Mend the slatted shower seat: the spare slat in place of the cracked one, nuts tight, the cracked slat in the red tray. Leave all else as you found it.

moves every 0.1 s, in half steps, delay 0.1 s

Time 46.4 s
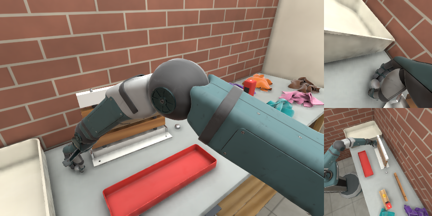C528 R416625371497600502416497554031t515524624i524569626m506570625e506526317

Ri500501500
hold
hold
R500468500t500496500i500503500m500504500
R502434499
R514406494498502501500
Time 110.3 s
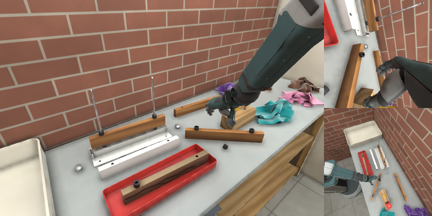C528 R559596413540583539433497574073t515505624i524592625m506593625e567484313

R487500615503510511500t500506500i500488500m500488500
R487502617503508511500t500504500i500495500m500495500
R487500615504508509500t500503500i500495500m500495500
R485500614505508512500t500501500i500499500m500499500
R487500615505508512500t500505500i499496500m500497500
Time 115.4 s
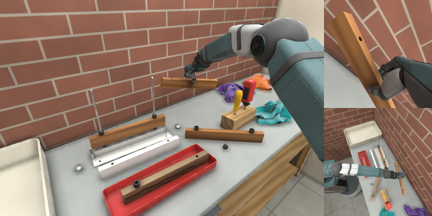C528 R534579469511594531461475589016t517530624i523561625m507561625e559513344

R429434435494498513500
R427432434494498513500
R429434435494498513500
R431434435494498513500t500531487i499485495
R428434437492498512500
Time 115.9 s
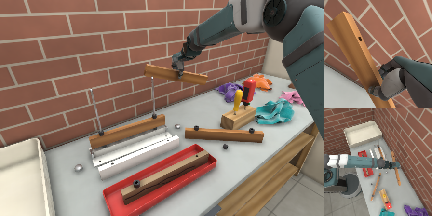C528 R516562452500596527463475589016t517530624i523561625m507561625e555498331

R428434437493496511500
R429434435493496511500
R429434435492496512500
R429432435492498512500
R428434437493496511500
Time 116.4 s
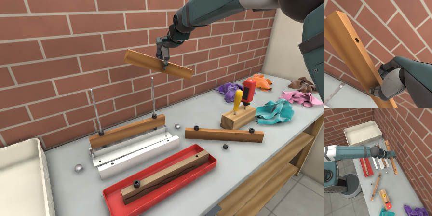C528 R498546436490597521463476590016t515530624i525560625m508562626e552490320

R428436437493496511500
R430438437493496511500
R437446443491496510500
R447458452493496509500
R465492470496498505500t505531487i497487495m498484492
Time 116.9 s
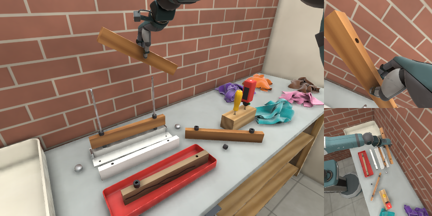C528 R480530420480597515462479590016t513530624i525560625m508562626e550486311

R482522483497500503500
R494526492
R497512497
hold
R500498500
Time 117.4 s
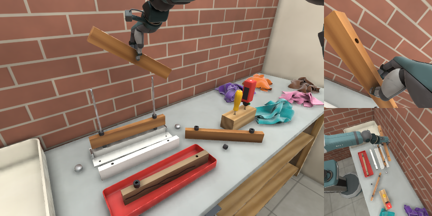C528 R475532415477597512462480590016t513530624i524560625m508562626e549485310

Rt506531487
hold
hold
R502496501
hold
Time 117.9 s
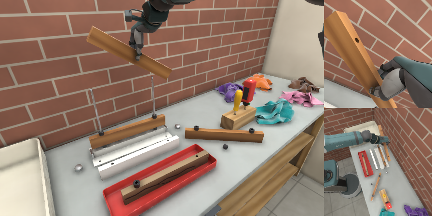C528 R475532415477597512462480590016t514530624i524560625m508562626e549486310

hold
hold
R499504502496502499500t506532486i497486494
R499510504490504497500
R500514506487504496500
R498514506488502497500
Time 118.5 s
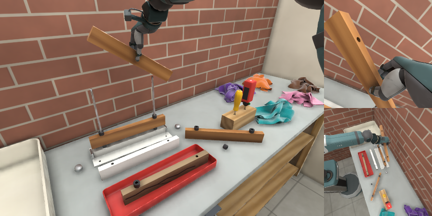C528 R475533416478597508464484592016t516530624i524561625m508561626e548486311

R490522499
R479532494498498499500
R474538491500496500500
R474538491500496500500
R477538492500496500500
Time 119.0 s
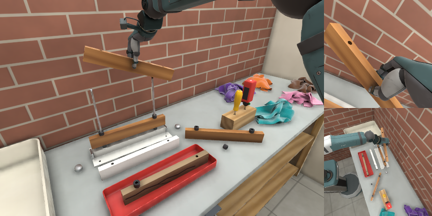C528 R472541415480598504462488592016t517530624i524561625m508561625e546489314

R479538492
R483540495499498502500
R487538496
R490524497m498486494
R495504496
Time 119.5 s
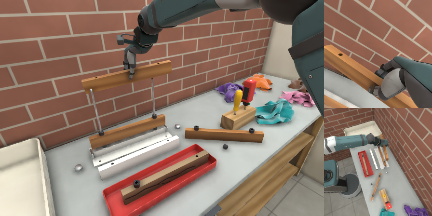C528 R468550414480598504460488591016t517530624i524562625m507560625e543491316

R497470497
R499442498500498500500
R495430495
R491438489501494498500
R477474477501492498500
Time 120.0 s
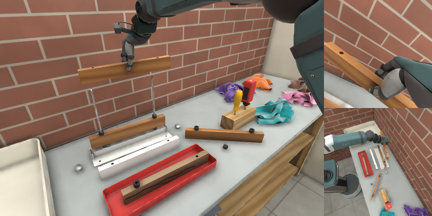C528 R467540414480598504460488591016t517531624i524562625m507561625e543490315

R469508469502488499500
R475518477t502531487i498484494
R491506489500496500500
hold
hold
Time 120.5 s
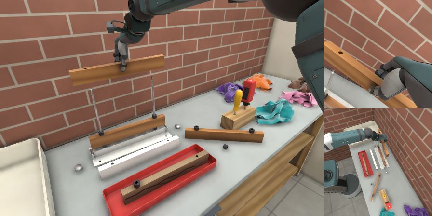C528 R462541409481598504454488588016t516530624i524562625m507561625e542490313

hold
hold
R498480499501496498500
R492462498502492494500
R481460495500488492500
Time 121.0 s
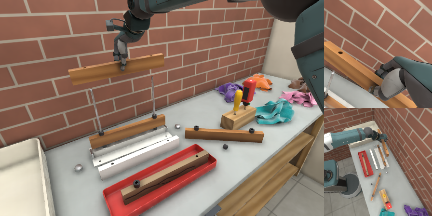C528 R462538409482598504453488587016t516530624i525561625m507561625e542490313

R469474492501486490500
R461490489501484490500
R463502490503484490500
R475520493502488492500
R487534496502492494500
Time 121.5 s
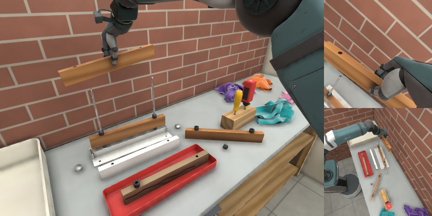C528 R454535407491600503441492580016t516531624i525561625m507561625e537494316

R496526499
hold
R501498498
R501498498
R500502500
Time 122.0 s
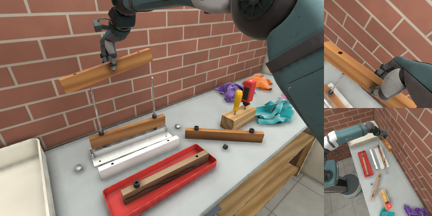C528 R453539407492600503439493579016t516531624i525561625m507561625e535495317

R502512499
R502522499
R504530501
R507532504500502500500
R509530507
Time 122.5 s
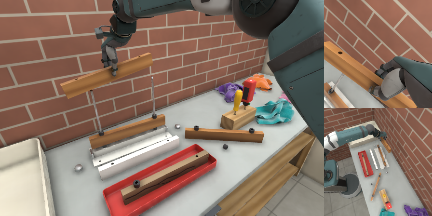C528 R454545407492600504439492579016t516531624i525561625m507561625e536495317

R507524506
R503516503
R502502501
R502472501
R504446501
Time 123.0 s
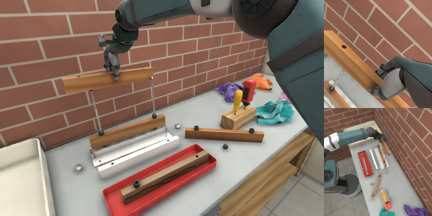C528 R455548407492600503440493580016t516531624i525561625m507561626e536495317

R512438503499504502500
R522450504497510503500
R536482506496514507500
R543512508496516507500
R534518505496512505500
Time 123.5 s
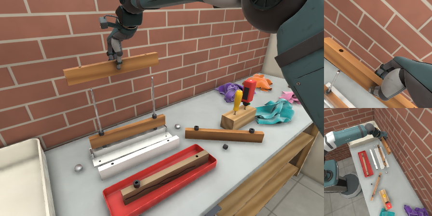C528 R460539408489599502446492584016t516531624i525561625m507561626e538493316

hold
R502500501
hold
R502502501
R501516502498502499500
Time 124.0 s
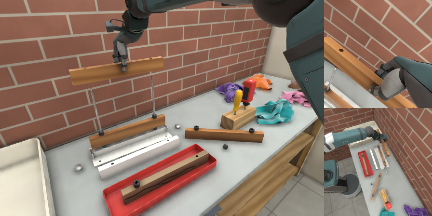C528 R463541409488599501449493586016t516531624i525561625m507561626e541491315

R501532502
R501536502498502501500
R502528501
R502522499
R501518498
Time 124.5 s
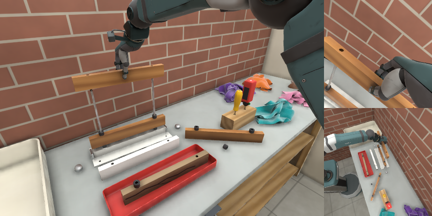C528 R463548409487599500451494587016t516531624i525561625m507561626e540492316

R501510498
R501504496
R502498499
R501498502500500500500
R499498504
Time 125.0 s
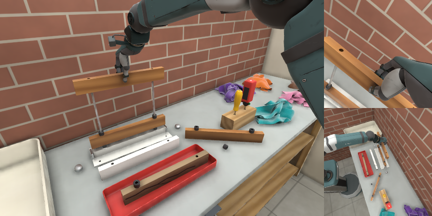C528 R463550409487599500451493587016t516531624i525561625m507561626e540492315

R497498503
Rt502531487m499486494
R499500496
R501500496
R503500497
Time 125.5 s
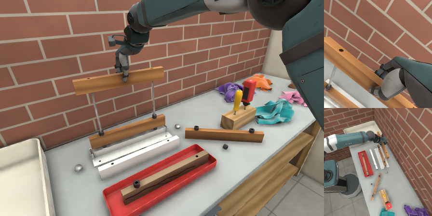C528 R462551409487599500451494587016t516531624i525561625m507561626e540492316

R502502501
R500504500
R500504500
hold
hold
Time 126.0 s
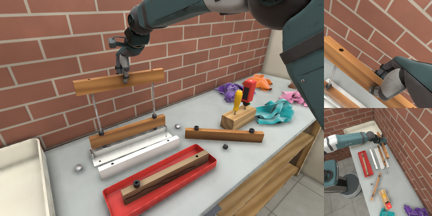C528 R463552409487599500451493587016t516531624i525561625m507562626e540492316

hold
R500522500
R500546500
R500562500
R500562500
R501562498
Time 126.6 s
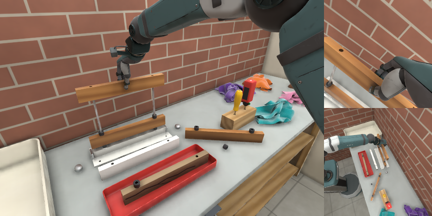C528 R463559409487599500451494587016t516531624i525561625m507561626e540493317

R501564498
R500566500
R500566500
R500564500
R501564498
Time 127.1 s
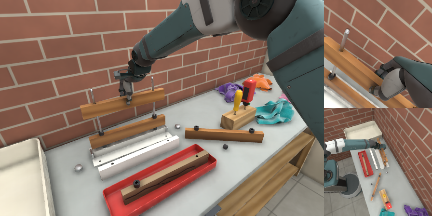C528 R463576409487599500451493587016t516531624i525561625m507561626e537496320

R501560498
R501556498
R500546500
R500536500
R500518500
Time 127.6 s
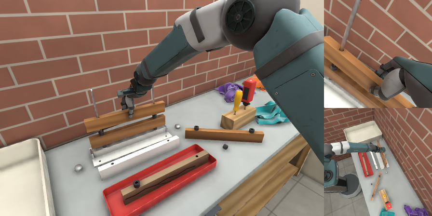C528 R463591409487599500451494587016t516531624i525561625m507561626e534501323

hold
hold
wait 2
Rt501516495i498492498m499493497
Rt500499500i500499500m500499500
Rt500498500i500502500m500502500
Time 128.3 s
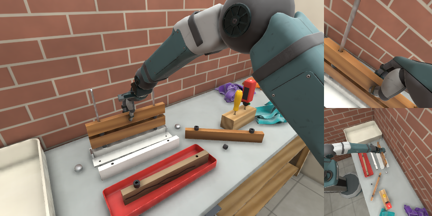C528 R463593409487599500451493587017t516530624i525562626m507562626e534501324

Rt500496500i500504500m500504500
Rt500492500i500510500m500511500
Rt499492500i499509500
Rt499496500i499505500m500505500
hold
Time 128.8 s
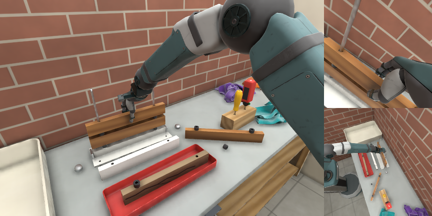C528 R463593409487599500451494587036t515521624i524572626m507572626e534501324

Rt500501500m499499499
R500500500
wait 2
R500478500
R500456500
R500442500
R500448500
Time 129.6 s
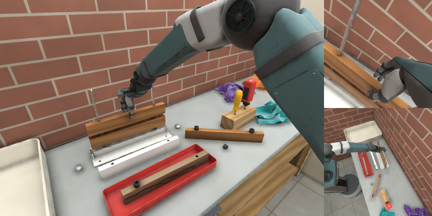C528 R463588409487599500451493587035t515522624i524572626m506571625e535500323

R500468500
hold
R500498500
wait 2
Rt500497501i500505501m500496498
Rt499486502i497516502m499483487
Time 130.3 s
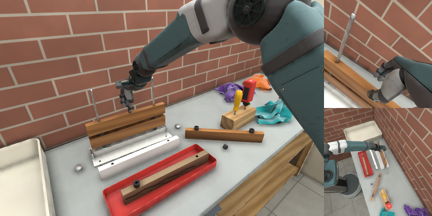C528 R463582409487599500451493587035t515522624i524572626m506571625e536498321

Rt500475501i494526500m499474469
Rt500472498i493527497m500478461
Rt500480496i494517496m501490469
Rm501498481
Rt500495499
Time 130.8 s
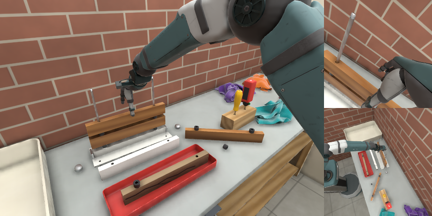C528 R463582409487599500451494587066t515492624i517603625m506543584e536498321

Rm500500495
hold
R503494488502496499500t500517502i500483502
R508484465505490495500i500482502
R512476441508482492500t500515501i500485501
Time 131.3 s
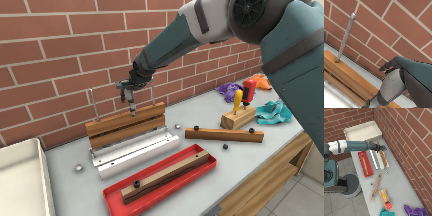C528 R463582409488599501450493586066t515491624i515601625m506543574e536497321

R512476425513474489500t500510500i500489500
R515484417516470488500t500511500i500489500
R516492413516468486500t500512500i500489500
R516500413514468485500t500510500i500495500
R515510417514468485500t500498500
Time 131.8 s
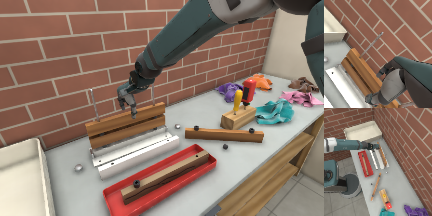C528 R467577390495599511431489572032t515514625i515578626m506543574e543487308

R515516417516468486500t501505499i501490499m500500499
R515522417516468486500t500502500i500497500m500501500
R514524419516468488500t501510498i501490498m500500499
R514528421516468488500t500502500i499502500m500500501
R513530423518468488500i499503500
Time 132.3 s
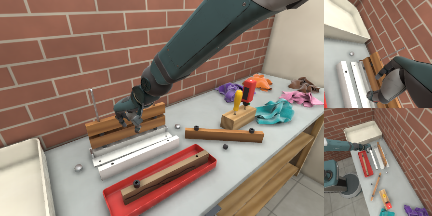C528 R471581370502597525413489548022t515520624i516570625m506544574e548481297

R513532423518466488500
R512532425518468488500
R514534425518468488500
R513542429517468490500
R511552439517468490500
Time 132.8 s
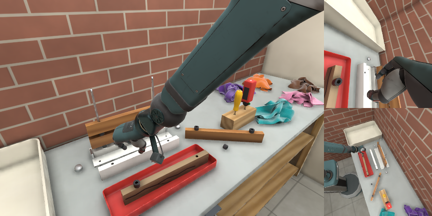C528 R475589352502591542402493519023t515521624i515573625m506543574e552478290

R508564455517472490500
R506572472515478492500
R502562486510486494500
R500534494505494497500
hold
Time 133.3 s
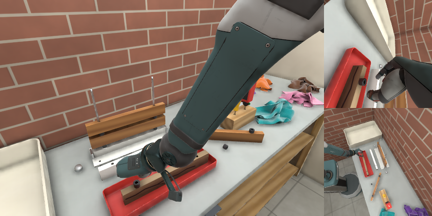C528 R477604342498584554400500497023t515521624i515573625m506543574e543482294

hold
hold
hold
R496514499500500500500t500503500i500497500
R494530498t500508499i501493499m500500499
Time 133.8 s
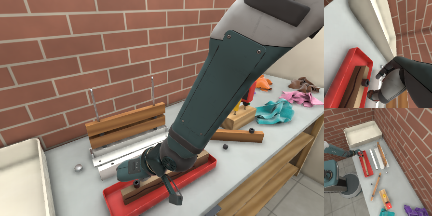C528 R477606342498584555400500496023t515521624i515573625m506543574e542482294

R496538501t500502500i500498500m500501500
R498530501500500500500t500511498i501490498m500500499
R500518500t500498500i500501500m500500501
hold
Ri499505501
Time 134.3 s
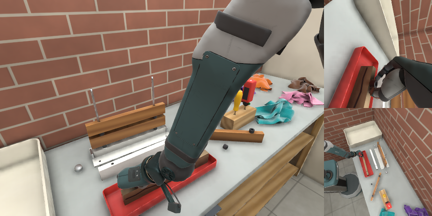C528 R476613342498584554400500496012t515528624i516566624m506543574e536486298

Rt500497501
Rt500503501i500498501
Rt500505500i500496500
Rt500506500i500495500
Rt500506500i500495500
Ri500495500
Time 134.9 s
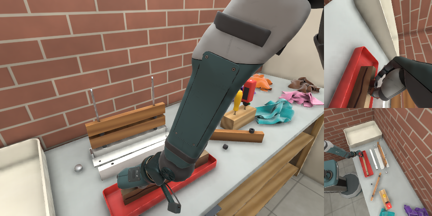C528 R476613342498584554400500496011t515529624i516566625m506544575e536486298

Rt500505500i500495500
Rt501501500i500499500
Rt501505498i501495498m500500499
Rt501508497i501492497m500500497
Rt501507498i501494498
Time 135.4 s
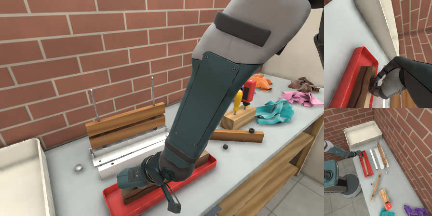C528 R476613342498584554400500496007t515532624i516562625m506544574e536486298

R500494500t500504499i500497499m500500497
R500464500m500500497
R498430501m500500497
R493404509m500500497
R485394519500502500500
